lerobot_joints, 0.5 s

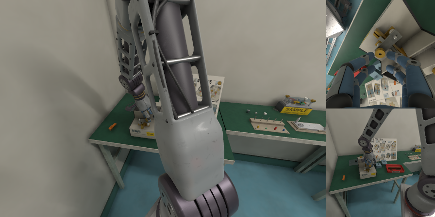R joints 23 22 123 -29 37 18, 670 -243 933, -9 -27 -96, 95 -30 0, 27, tips 18 -21 147, 18 21 146, -18 21 146, -18 -21 146. Torso joints 403. Base. Head -50 37. Camera 270 123 1388, 51 -62 -60, -77 -64 0
{"j1.pos": 23.2, "j2.pos": 22.1, "j3.pos": 123.2, "j4.pos": -28.6, "j5.pos": 36.8, "j6.pos": 17.8, "grip.pos": 21, "thumb_x.pos": 17.9, "thumb_y.pos": -21.2, "thumb_z.pos": 146.9, "index_x.pos": 18.4, "index_y.pos": 21.5, "index_z.pos": 146.5, "middle_x.pos": -18.4, "middle_y.pos": 21.0, "middle_z.pos": 146.4, "ring_x.pos": -18.4, "ring_y.pos": -21.1, "ring_z.pos": 146.2, "t1.pos": 402.7, "forward.pos": 0.0, "left.pos": 0.0, "turn_left.pos": 0.0, "pan.pos": -50.5, "tilt.pos": 36.8}

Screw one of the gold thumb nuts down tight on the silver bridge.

{"j1.pos": 27.1, "j2.pos": 18.0, "j3.pos": 130.3, "j4.pos": -24.8, "j5.pos": 18.4, "j6.pos": -40.9, "grip.pos": 21, "thumb_x.pos": 17.9, "thumb_y.pos": -21.8, "thumb_z.pos": 146.9, "index_x.pos": 18.4, "index_y.pos": 21.8, "index_z.pos": 146.4, "middle_x.pos": -18.4, "middle_y.pos": 21.0, "middle_z.pos": 146.2, "ring_x.pos": -18.4, "ring_y.pos": -20.7, "ring_z.pos": 146.3, "t1.pos": 402.7, "forward.pos": -0.1, "left.pos": 0.2, "turn_left.pos": 0.0, "pan.pos": -50.4, "tilt.pos": 36.8}
